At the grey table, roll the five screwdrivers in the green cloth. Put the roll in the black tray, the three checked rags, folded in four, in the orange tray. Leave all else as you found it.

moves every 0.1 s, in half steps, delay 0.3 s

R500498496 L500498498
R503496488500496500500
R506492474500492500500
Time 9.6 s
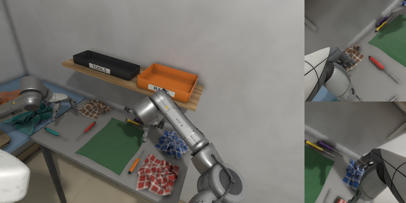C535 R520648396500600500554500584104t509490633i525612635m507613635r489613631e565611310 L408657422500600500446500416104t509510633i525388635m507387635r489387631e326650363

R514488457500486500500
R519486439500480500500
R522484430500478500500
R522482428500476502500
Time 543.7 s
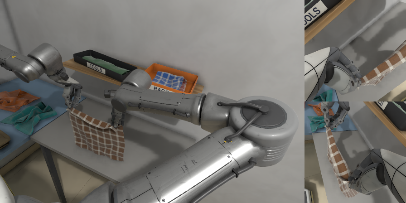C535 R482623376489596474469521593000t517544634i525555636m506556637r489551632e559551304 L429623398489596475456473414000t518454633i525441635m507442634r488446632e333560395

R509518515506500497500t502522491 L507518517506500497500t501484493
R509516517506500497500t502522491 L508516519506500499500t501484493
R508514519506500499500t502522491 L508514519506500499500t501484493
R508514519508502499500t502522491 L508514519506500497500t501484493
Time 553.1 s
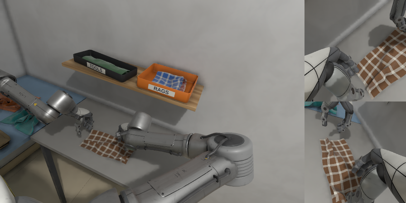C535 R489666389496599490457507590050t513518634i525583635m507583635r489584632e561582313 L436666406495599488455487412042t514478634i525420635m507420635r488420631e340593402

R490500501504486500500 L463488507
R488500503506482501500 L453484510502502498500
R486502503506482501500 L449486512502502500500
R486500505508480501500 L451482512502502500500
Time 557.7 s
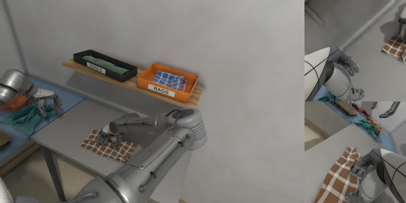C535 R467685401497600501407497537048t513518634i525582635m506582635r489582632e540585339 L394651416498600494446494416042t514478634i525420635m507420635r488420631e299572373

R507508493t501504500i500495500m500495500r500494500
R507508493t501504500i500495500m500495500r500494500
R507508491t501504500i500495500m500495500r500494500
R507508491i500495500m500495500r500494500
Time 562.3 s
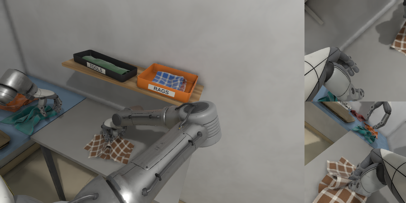C535 R470670398496600501407496537000t517541634i525554636m508554636r489551632e545575333 L394651417498600494446494416042t514478634i525420635m507420635r488420631e299572373

R504518498t502523491
R504520500t502523491
R504522500t502523491
R506522501t502523491
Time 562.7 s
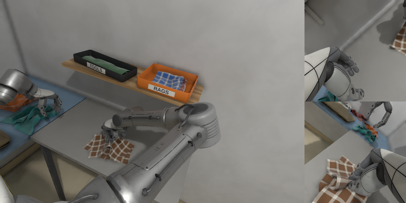C535 R470673398496600501407496537000t517541634i525554636m508554636r489551632e545577334 L394651417498600494446494416042t514478634i525420635m507420635r488420631e299572373

R506522499t502523491
R506522499t502523491
R504522498t502523491
R504518500t502523491
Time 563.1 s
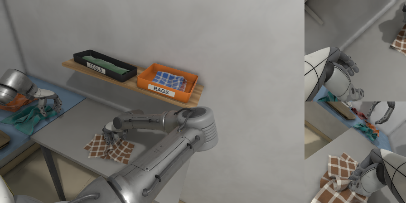C535 R471677399496600501407496537000t517541634i525554636m508554636r489551632e545581334 L394651417498600494446494416042t514478634i525420635m507420635r488420631e299572373

R504514500t502523491
R502508498t502523491
Rt502523491
R500500498t502523491
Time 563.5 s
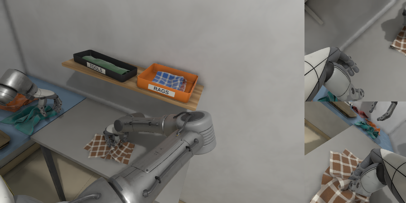C535 R472682399496600501407496537000t517541634i525554636m508554636r489551632e545585334 L394651417498600494446494416042t514478634i525420635m507420635r488420631e299572373

Rt502523491
Rt502523491
Rt502523491
Rt502519493i498490496m499495497r500503500
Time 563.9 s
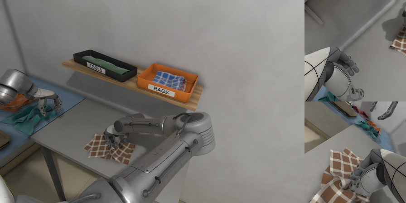C535 R472682399496600501407496537000t517541634i525554636m508554636r489551632e545585335 L394651417498600494446494416042t514478634i525420635m507420635r488420631e299572373

Rt499503497i500505500m499509499r500509500
Rt497484500i501522501m499520500r500530502
R500498496t496477500i501526500m499526501r500531501
Rt496478501i500523499m500520500r500520499
Rt498489500i499511499
hold
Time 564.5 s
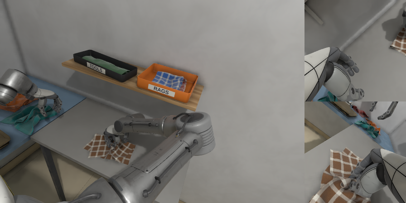C535 R472682399496600501407496537027t515529634i526572636m507572636r489577633e545585335 L394651417498600494446494416042t514478634i525420635m507420635r488420631e299572373

Rt500499500
hold
hold
hold
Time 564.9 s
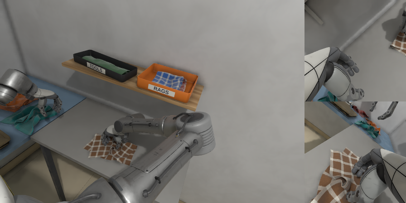C535 R472682399496600501407496537048t513518634i525583635m507583635r489583631e545585334 L394651417498600494446494416042t514478634i525420635m507420635r488420631e299572373

hold
hold
hold
hold
R502498496
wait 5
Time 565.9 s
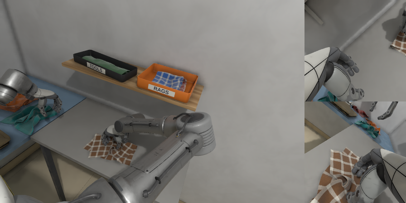C535 R472682399496600501407496537048t513518634i525583635m507583635r489583631e545585334 L394651417498600494446494416042t514478634i525420635m507420635r488420631e299572373

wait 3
R500500496
R500502496
R500504496e495506506
R502506498e495508506
R500508498e496508504
R500508496
R500506498
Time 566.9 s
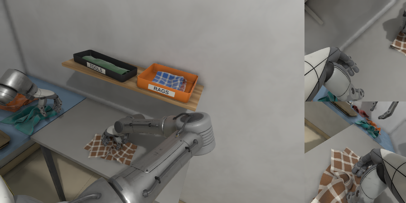C535 R473683399496600501407496537048t513518634i525583635m507583635r489583631e545585335 L394651417498600494446494416042t514478634i525420635m507420635r488420631e299572373

R500506498t500501500
R500508496
R502510496
hold
